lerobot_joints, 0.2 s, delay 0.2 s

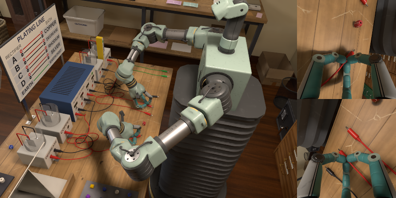R joints 81 19 -112 91 143 -90 95, 345 -57 853, -58 5 -81, 81 -6 -58, 5, tips 0 -10 131, 9 4 132, -10 5 132. L joints 66 51 -90 104 132 -86 115, 355 182 855, -41 -41 -81, -58 -57 58, 5, tips 0 11 131, 9 -4 132, -10 -5 132. Torso joints 407. Base. Camera 194 903 1829, 11 -71 -69, -98 -20 6
{"right_j1.pos": 81.2, "right_j2.pos": 18.7, "right_j3.pos": -111.7, "right_j4.pos": 91.5, "right_j5.pos": 142.7, "right_j6.pos": -89.7, "right_j7.pos": 94.8, "right_grip.pos": 3, "right_thumb_x.pos": 0.0, "right_thumb_y.pos": -9.7, "right_thumb_z.pos": 130.9, "right_index_x.pos": 9.2, "right_index_y.pos": 3.9, "right_index_z.pos": 131.9, "right_middle_x.pos": -10.4, "right_middle_y.pos": 5.0, "right_middle_z.pos": 132.2, "left_j1.pos": 65.7, "left_j2.pos": 51.0, "left_j3.pos": -89.8, "left_j4.pos": 103.9, "left_j5.pos": 131.8, "left_j6.pos": -85.8, "left_j7.pos": 114.8, "left_grip.pos": 4, "left_thumb_x.pos": 0.0, "left_thumb_y.pos": 10.8, "left_thumb_z.pos": 130.9, "left_index_x.pos": 9.3, "left_index_y.pos": -4.2, "left_index_z.pos": 131.8, "left_middle_x.pos": -9.7, "left_middle_y.pos": -4.6, "left_middle_z.pos": 131.6, "t1.pos": 407.2, "forward.pos": 0.0, "left.pos": 0.0, "turn_left.pos": 0.0}

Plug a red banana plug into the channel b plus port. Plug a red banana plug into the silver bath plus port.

{"right_j1.pos": 86.8, "right_j2.pos": 20.3, "right_j3.pos": -110.2, "right_j4.pos": 100.9, "right_j5.pos": 134.4, "right_j6.pos": -98.0, "right_j7.pos": 87.2, "right_grip.pos": 0, "right_thumb_x.pos": 0.0, "right_thumb_y.pos": -9.2, "right_thumb_z.pos": 131.4, "right_index_x.pos": 2.2, "right_index_y.pos": 1.9, "right_index_z.pos": 127.9, "right_middle_x.pos": -3.8, "right_middle_y.pos": 3.0, "right_middle_z.pos": 128.3, "left_j1.pos": 75.7, "left_j2.pos": 43.3, "left_j3.pos": -93.1, "left_j4.pos": 106.9, "left_j5.pos": 130.7, "left_j6.pos": -103.2, "left_j7.pos": 108.0, "left_grip.pos": 0, "left_thumb_x.pos": 0.0, "left_thumb_y.pos": 6.6, "left_thumb_z.pos": 129.0, "left_index_x.pos": 0.0, "left_index_y.pos": -0.6, "left_index_z.pos": 126.0, "left_middle_x.pos": -1.6, "left_middle_y.pos": -0.6, "left_middle_z.pos": 125.9, "t1.pos": 406.5, "forward.pos": 0.2, "left.pos": 0.0, "turn_left.pos": 0.0}
